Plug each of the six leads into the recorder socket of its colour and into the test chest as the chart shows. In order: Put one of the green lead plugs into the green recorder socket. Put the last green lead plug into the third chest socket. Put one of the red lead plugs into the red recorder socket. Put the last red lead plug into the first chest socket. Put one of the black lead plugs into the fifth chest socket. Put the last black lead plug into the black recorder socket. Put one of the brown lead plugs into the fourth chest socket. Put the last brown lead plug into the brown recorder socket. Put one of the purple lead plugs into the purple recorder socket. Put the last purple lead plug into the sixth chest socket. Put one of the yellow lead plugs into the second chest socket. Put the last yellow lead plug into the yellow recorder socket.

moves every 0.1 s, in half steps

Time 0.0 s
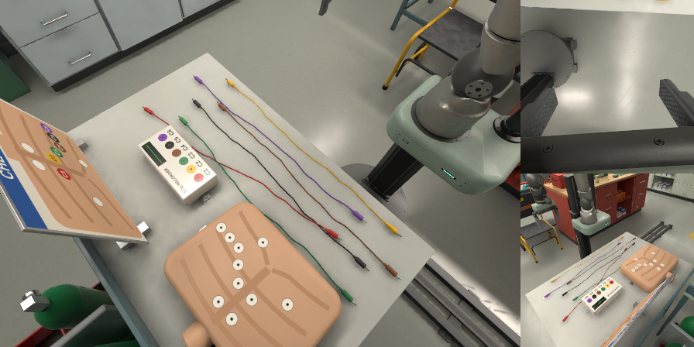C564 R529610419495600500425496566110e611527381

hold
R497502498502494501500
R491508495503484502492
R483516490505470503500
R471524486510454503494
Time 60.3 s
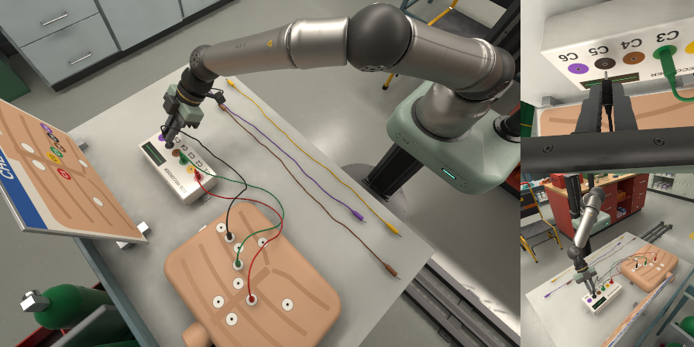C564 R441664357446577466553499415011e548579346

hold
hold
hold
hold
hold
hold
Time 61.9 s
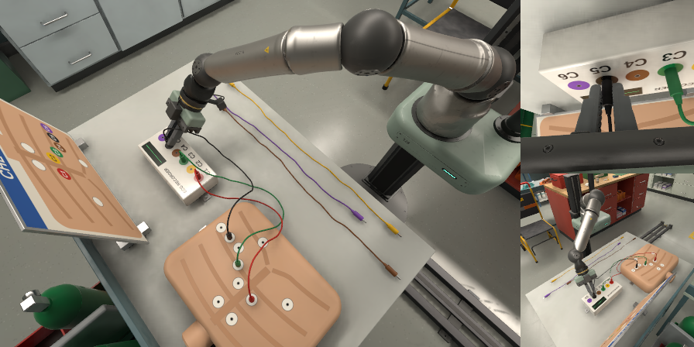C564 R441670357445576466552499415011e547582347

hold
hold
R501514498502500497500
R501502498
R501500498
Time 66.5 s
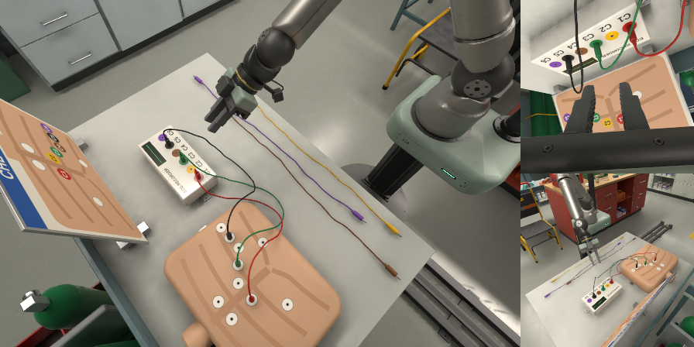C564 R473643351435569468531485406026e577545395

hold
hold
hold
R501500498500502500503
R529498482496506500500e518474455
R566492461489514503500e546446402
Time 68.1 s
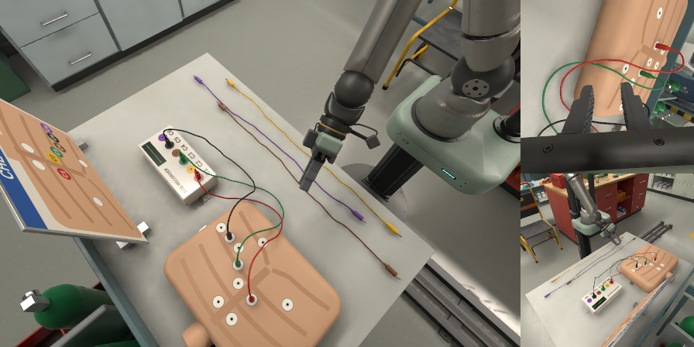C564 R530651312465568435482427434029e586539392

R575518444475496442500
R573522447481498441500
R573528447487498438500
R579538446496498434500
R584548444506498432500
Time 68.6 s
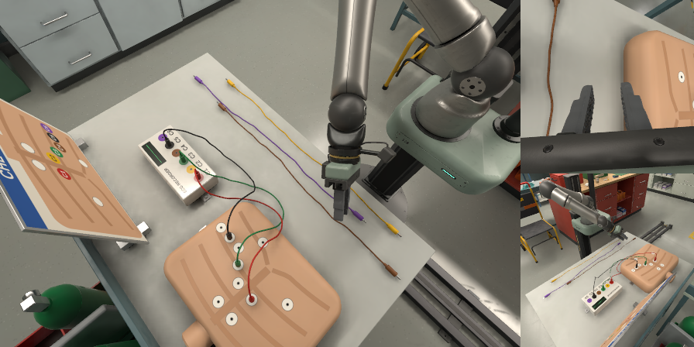C564 R552660297508569428442444441029e563571417

R588552442514500434500
R585552443521502438500
R581548450525502448500
R572544454526500457500
R554532466521500471500
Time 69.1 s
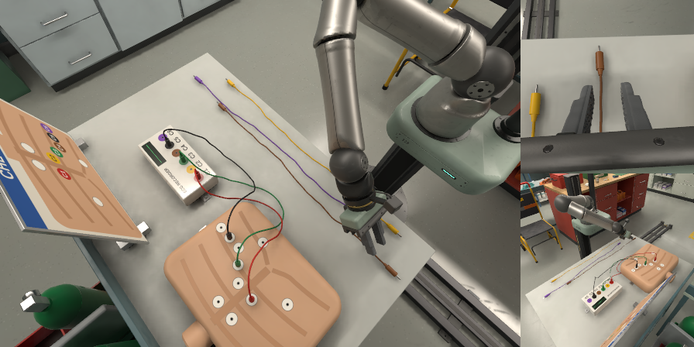C564 R575674283543570443425493435029e545586396

R530518480514500483500
R513506493507500492500
hold
R500500500
R500500500500500500500
R500500500500500500497
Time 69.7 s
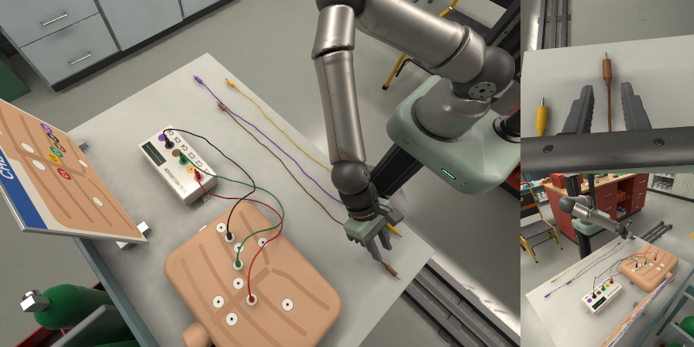C564 R577675281547570446424500435029e543587390

R506504494
R512510486500500500495
R521520475e489512466
R529526466
R527526469
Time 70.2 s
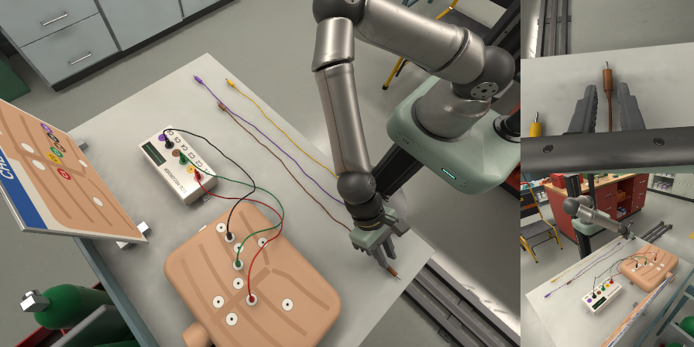C564 R582679276547570446424500435021e541589383

R519524479
R509520489
R504512493
R501506498
R500502500
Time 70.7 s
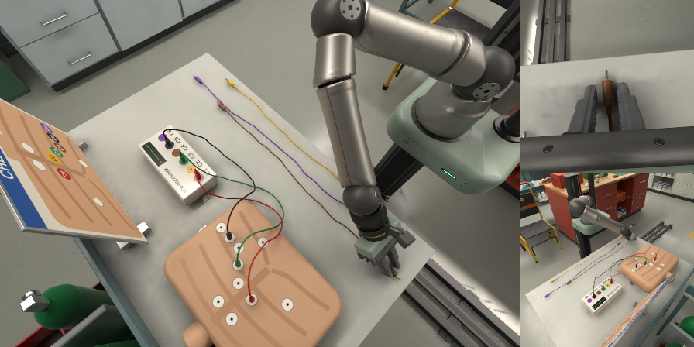C564 R585684273547570446424500435021e540591376

hold
R500500500500500500479
hold
hold
hold
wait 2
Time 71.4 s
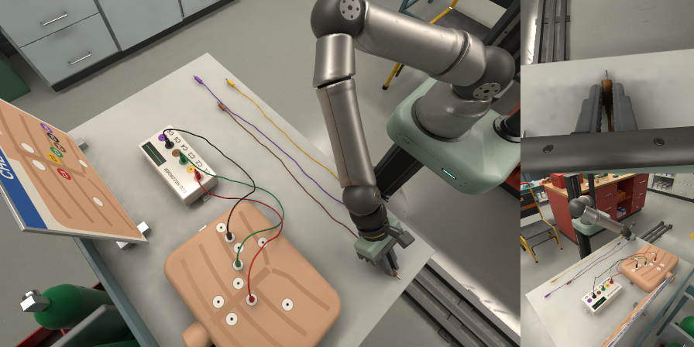C564 R585684273547570446424500435011e540591376

R500490500497500501500
R497480501494498506500
R485464503488496516500
R465450505483494527500
R440442509477492540500
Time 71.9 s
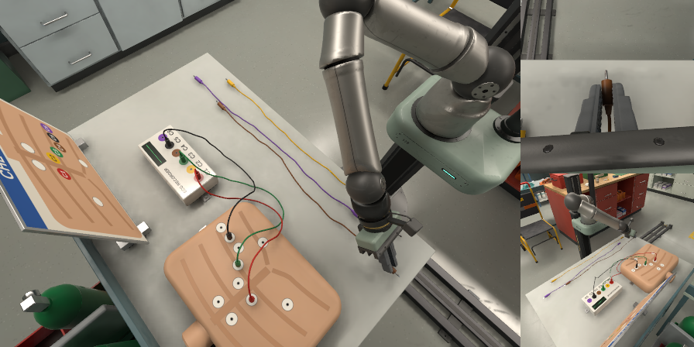C564 R579675274537570440428481433011e543583381

R419438514474490550500
R407434514478490554500
R403434514483490559500
R403438514488488562500e553430523
R401442517494488563500
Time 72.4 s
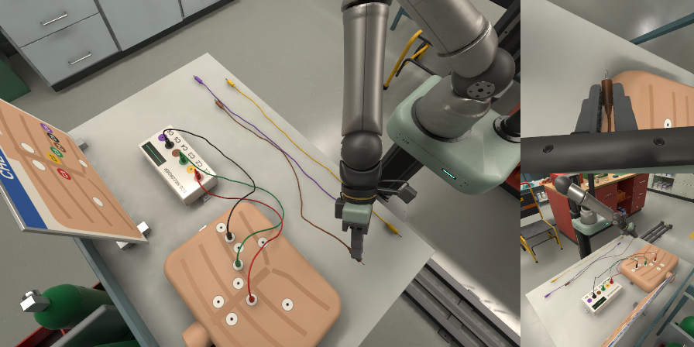C564 R552657278505571430461437433011e556564392

R396450517501488563500
R395458514507488561500
R394464513512488560500
R394464513519488559500
R394464513526490556500
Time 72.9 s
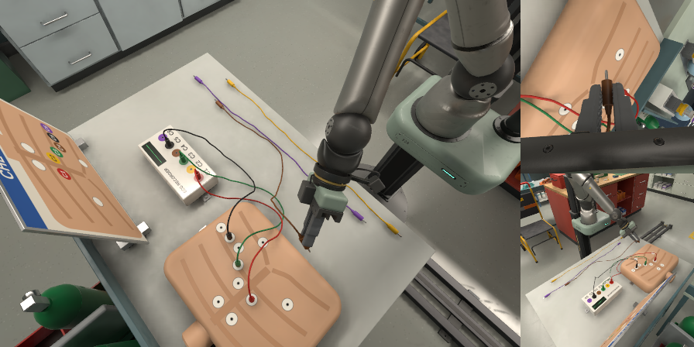C564 R523646282471572437509436424011e572546381

R396466513530490553500
R405476510532490548500
R413484508534490542500
R423498507533492535500
R437516506533494528500
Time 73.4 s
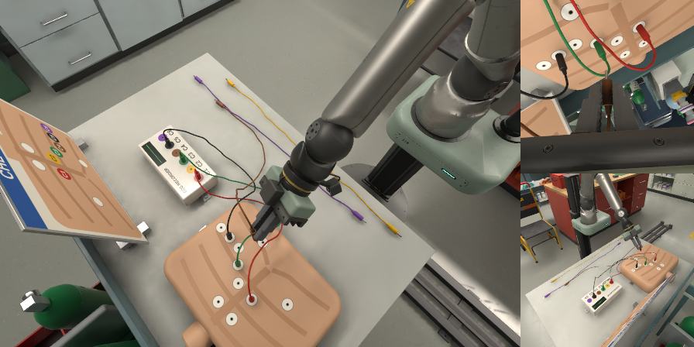C564 R499642284448572454537471412011e583539354

R448526503532494525500e518520400
R461538501529494521500
R478558499527496517500
R490562497521498512500
R498554499512500507500
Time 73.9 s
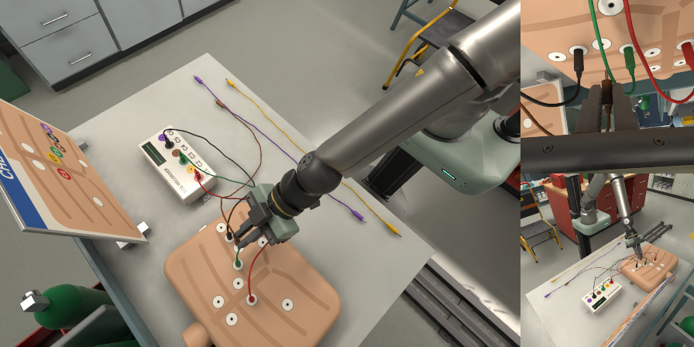C564 R492654284438572468544499410011e588548326

R501544503505500503500
R503528499
R500514500
hold
hold
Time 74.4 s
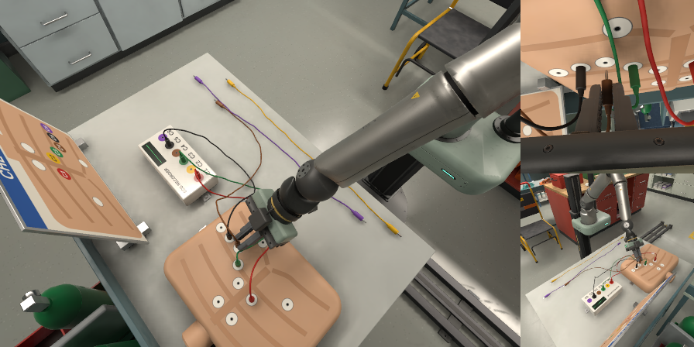C564 R492659284437572469544500410011e589552319

hold
hold
R500506500
R500512500502500501500
R500514500
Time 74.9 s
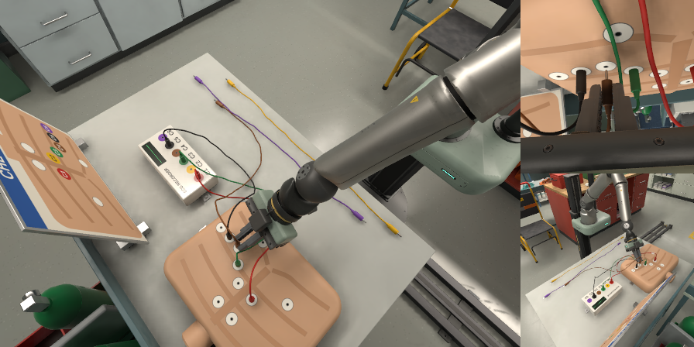C564 R492661284437572469544501410011e589553318

R500514500
R502516501
R501518498
R500524500501500498500
R500528500502500497500
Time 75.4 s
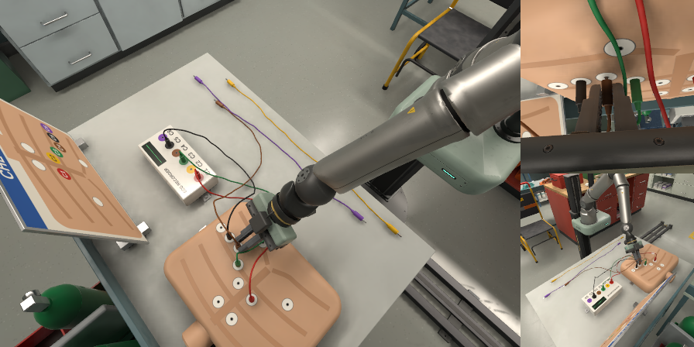C564 R492664284437571469545500410011e589556315

R502530501
R502534501
R502528501
R502524501
R502512501505500496500
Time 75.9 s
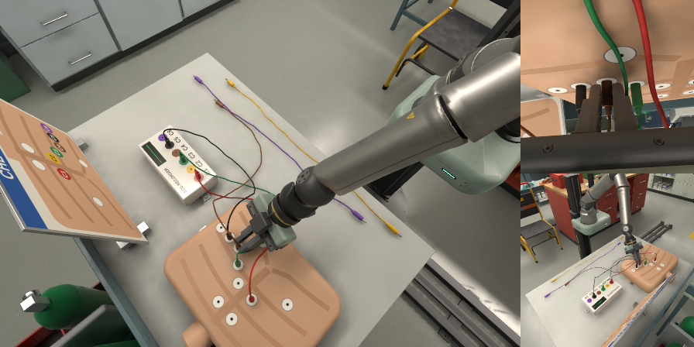C564 R492665284436570469544500410011e589557313

R502502501
R502498501502500497500
hold
hold
R500498500500500500510
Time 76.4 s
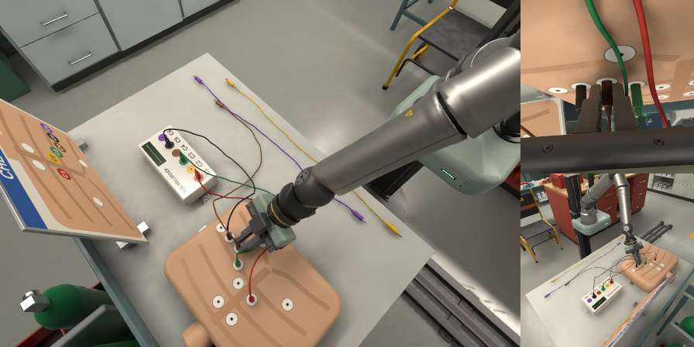C564 R492665284437571470544501410012e588557315

R500498500500500500507
hold
hold
hold
hold
R505492503
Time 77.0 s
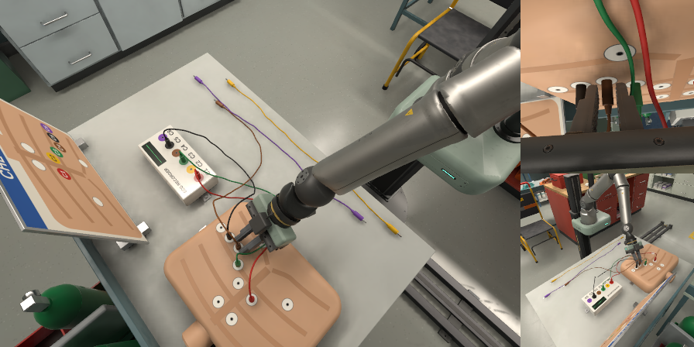C564 R492665284437572470544501410018e588556315

R511480504
R522460510503498502500
R530444517509496505500
R536434530518490508500
R534432545530484512506
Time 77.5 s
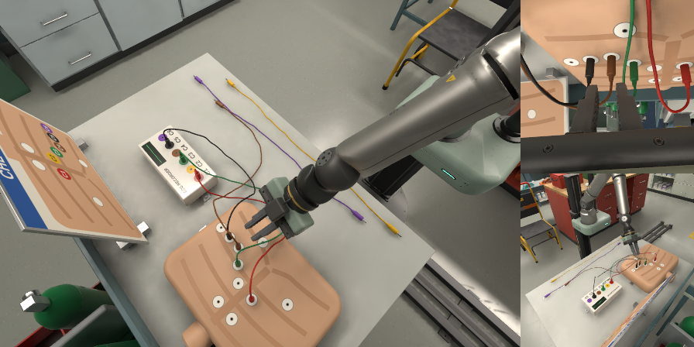C564 R499651290435571473549513414018e598547320

R521442572541480516500
R508456592550476517503
R495470603556474515500
R488482610559474513500e522502485
R481502611560474508500e506520464
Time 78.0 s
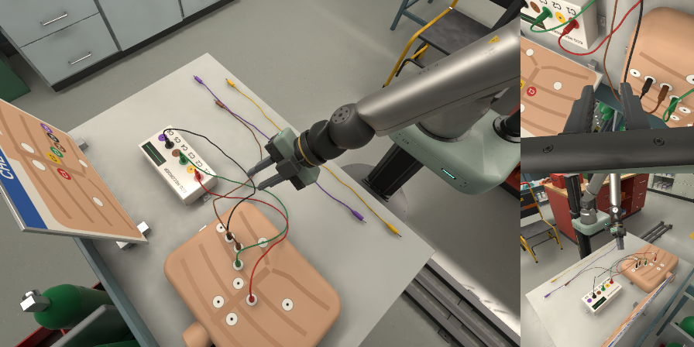C564 R499642317429570493562557446027e610541322

R475514610559474506500e491538447
R470522610561474502500e477552439
R471526608560474499500e467564436
R470528610560474495500e457572439
R470528610560476491500e448580445
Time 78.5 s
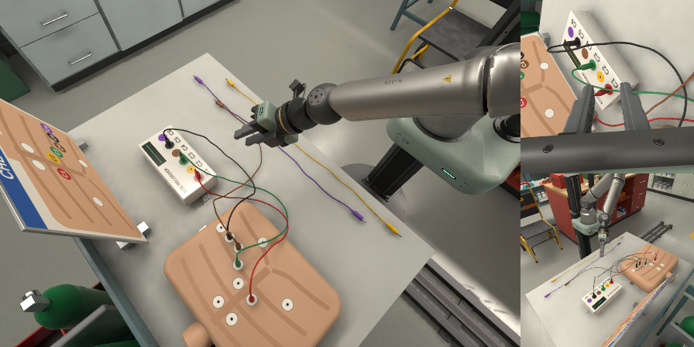C564 R491648347429569515570571503027e602556307

R470532605558476487500e441586453
R472538602557476484500
R475546601556476481500
R480556597557476477500
R482562593554476473500
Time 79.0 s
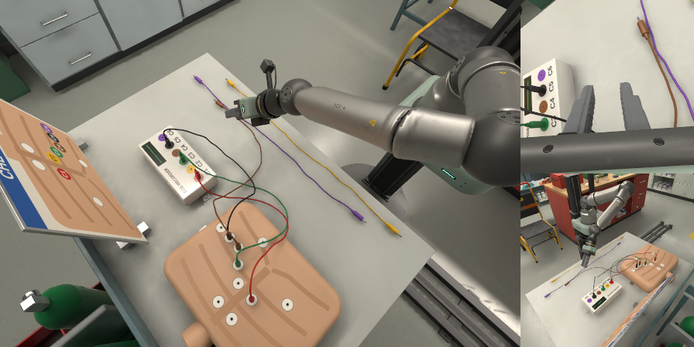C564 R484661376436567537574541554027e584583297

R483564591551476471500e436618496
R485560583546480471500e444608505
R486552573538482473500e454584513
R490536550524488482500e466558515
R495520529512494491500e484530507
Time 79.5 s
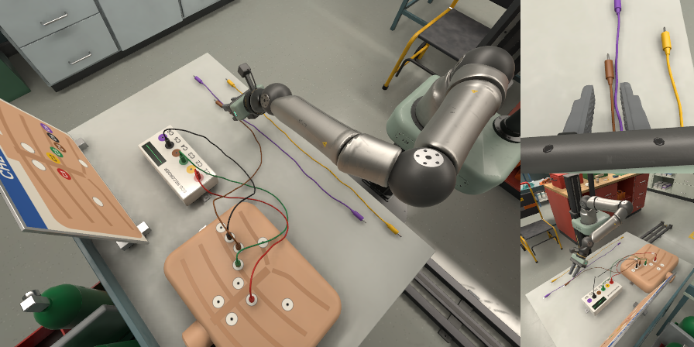C564 R481675395445566550568502573027e570608299

R499508511506498497500e494512503
Re501504498
hold
hold
hold
hold
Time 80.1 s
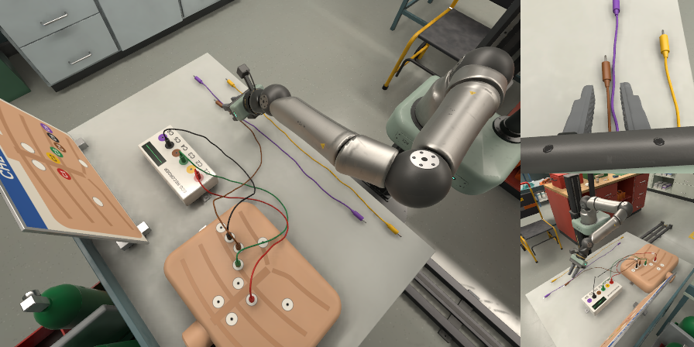C564 R481675395445566551568500573027e569610299

R492506507
R482512515500500500494
R473518524
R468524528
R472526525
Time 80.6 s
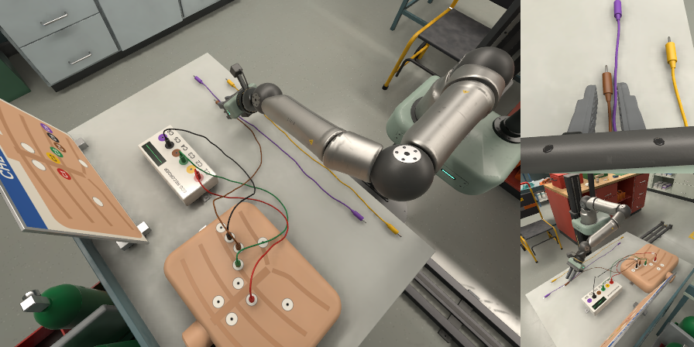C564 R475679400445566551568500573021e563613304

R481522517
R491516508
R495510504
R499506502
R500502500
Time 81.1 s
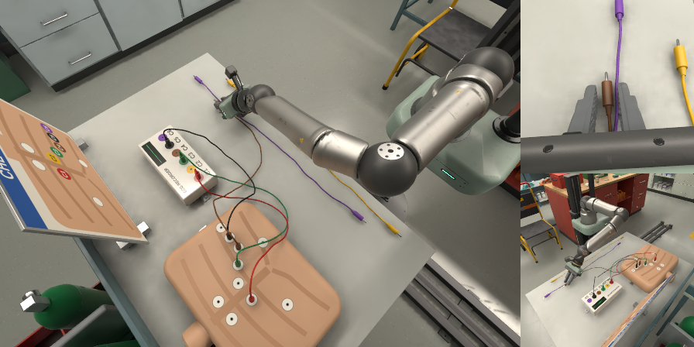C564 R472683403445566551568500573021e560616307

hold
R500500500500500500479
hold
hold
hold
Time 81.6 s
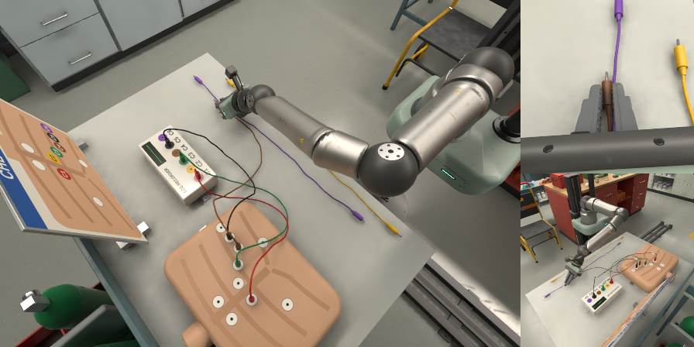C564 R472683403445565551568500573011e560616307

hold
hold
R500492500494502503500
R499480497489504507500e499488502
R496466491480508514500
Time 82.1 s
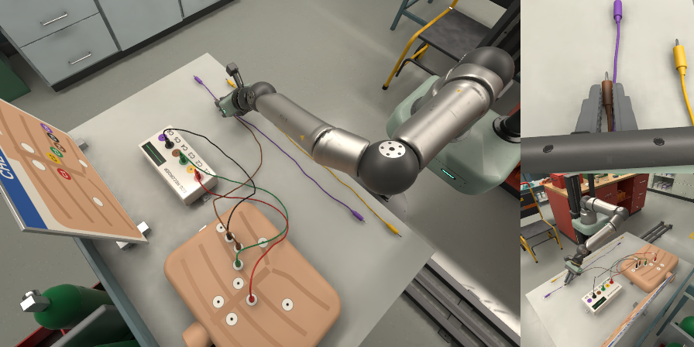C564 R472681403444566550569505572011e560615307

R491456479470512520500
R486452464458518525500
R481450452452520528500
R478448446447522525500e512410520
R479450444443522523500e511408529
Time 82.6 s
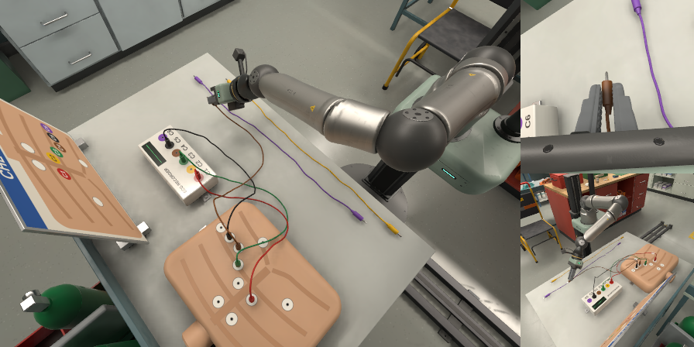C564 R468668392435569532574547549011e562594310

R476450445444524519500e512404539
R475452442441524515500
R475454442441524510500
R475456442440524508500
R473458439441526503500e507444548
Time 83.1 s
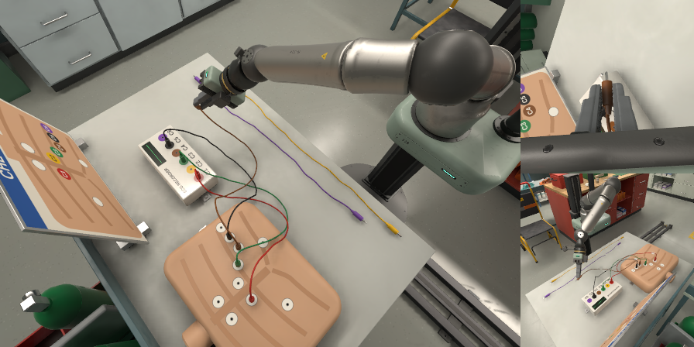C564 R461655376430571509571570496011e566569323

R473462439441526499500e504460541
R472466440441526494500e500472537
R471470445440526492500e494484531
R471484442441528487500
R471502442444530482500
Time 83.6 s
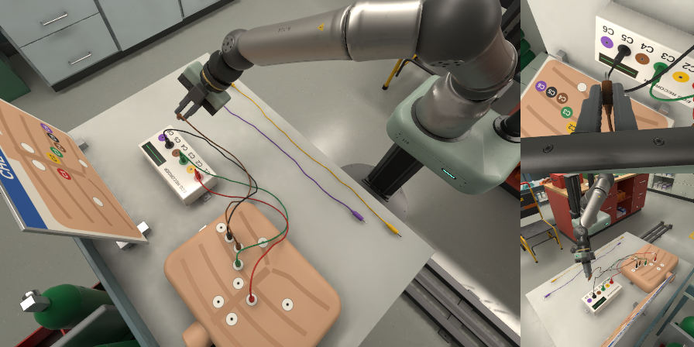C564 R453646359434574485567548443011e565563333

R471520449446530478500
R476534461448528478500
R484548479457524478500
R491558492469518482500
R496556500483512490500
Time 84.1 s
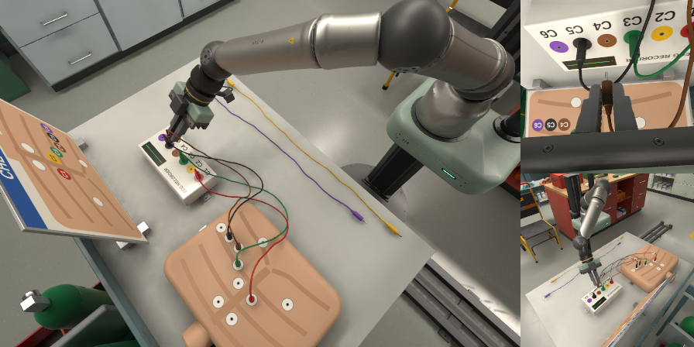C564 R448657351444576468554504416011e555572338

R499548502493506496500
R500530500
R500516500
R500506500
hold
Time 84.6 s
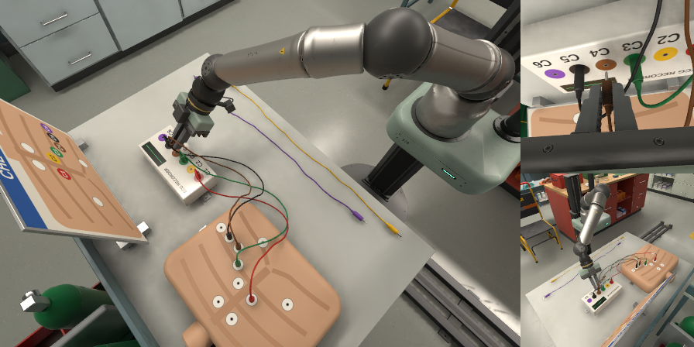C564 R448665351444576467552501415011e553576339

R500500500
hold
hold
R500506500498500499500
R501510498
R500512500
